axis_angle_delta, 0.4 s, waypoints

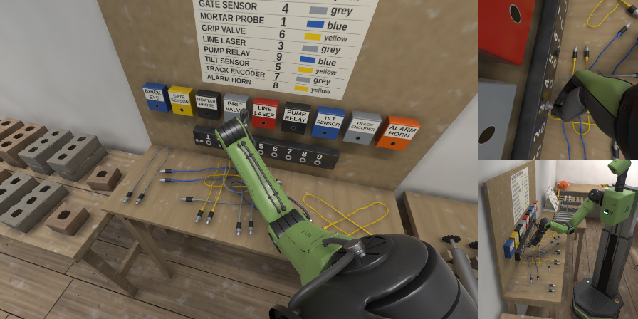R 603 -352 934, 81 -5 -59, -54 -46 -70, 1, tips 15 35 124, 16 58 125, 6 45 62, -10 43 55. Base. Head -34 46. Camera 115 -44 1484, 58 -39 -72, -56 -83 0

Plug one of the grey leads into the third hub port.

position: 1.3 -1.1 0.2; rotation: -0.88 0.47 0.11 0.4; gripper: 0.0; thumb: 0.6 3.5 -1.8; index: 0.8 -3.5 -2.0; middle: 0.0 0.0 0.0; ring: 0.0 0.0 0.0
base: 0.0 0.0 0.0
